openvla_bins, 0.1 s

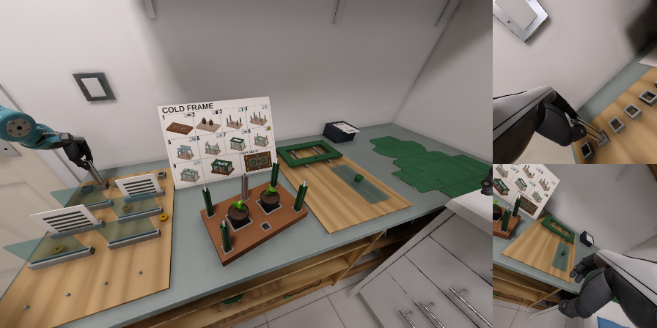R 457 65 277, 0 79 61, 4 -61 79, 46, tips 15 16 124, 24 77 125, 6 77 125. L -526 -1 545, -1 78 63, 30 60 -74, 3, tips 15 -34 124, 16 -58 126, 6 -44 70. Base. Head 6 37. Camera 1271, 0 -80 -61

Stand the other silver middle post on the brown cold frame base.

128 128 128 128 128 128 122 128 128 128 128 128 128 128 128 128 130 118 121 128 128 128 0 128 128 128 128 128 128 128 128 127 128 128 128 128 128
